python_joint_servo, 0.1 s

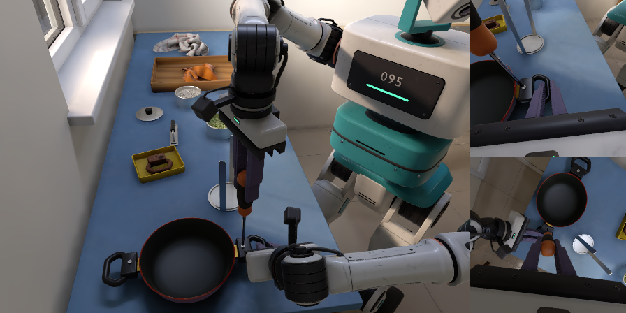R joints 118 5 -109 57 -58 93 61, 541 -40 236, 0 0 -100, -22 -98 0, 28. L joints 75 15 -81 52 -59 84 -90, 500 -12 44, -38 -60 -70, -84 54 0, 13. Torso joints 264. Base. Camera 856 266 660, -53 -57 -63, -74 67 2
right.servo_j([2.061, 0.089, -1.900, 0.992, -1.020, 1.620, 1.059])
right.gripper.move(0.028)
left.servo_j([1.315, 0.265, -1.406, 0.908, -1.033, 1.469, -1.577])
left.gripper.move(0.013)
torso.move(0.264)
base.move(0.000, 0.000, 0.000)

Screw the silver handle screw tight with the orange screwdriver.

right.servo_j([2.029, 0.100, -1.831, 0.992, -1.082, 1.650, 0.562])
right.gripper.move(0.018)
left.servo_j([1.315, 0.263, -1.405, 0.905, -1.033, 1.472, -1.581])
left.gripper.move(0.000)
